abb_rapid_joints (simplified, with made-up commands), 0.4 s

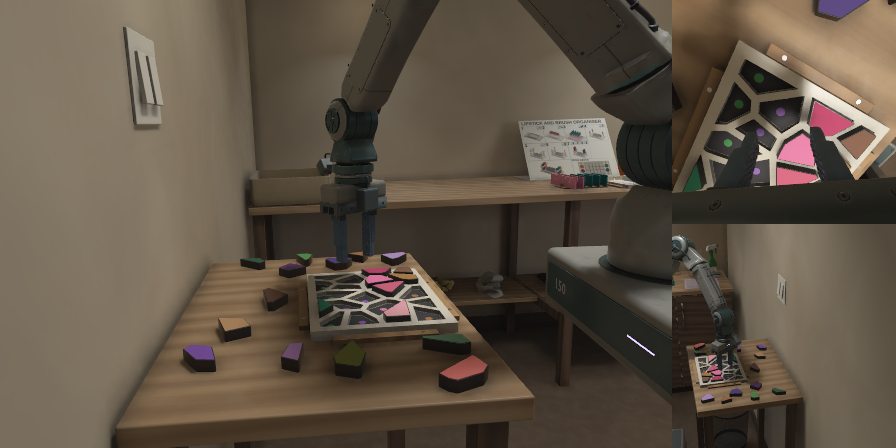R joints -6 37 -41 115 37 42 -7, 468 -201 67, 0 0 -100, -78 -63 0, 49. Torso joints 495. Base. Camera 494 641 288, 1 -98 -20, -100 0 -3
MoveAbsJ [-5.9,37.0,-40.9,114.8,36.5,41.9,-6.7], v10, fine, tool0;
g_MoveTo 49.1;
Set_torso [495.2];
Set_base [0.0,0.0,0.0];

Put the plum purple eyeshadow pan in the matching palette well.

MoveAbsJ [3.9,47.6,-36.9,92.1,34.1,52.5,-10.9], v300, fine, tool0;
Set_base [-0.1,0.0,0.0];
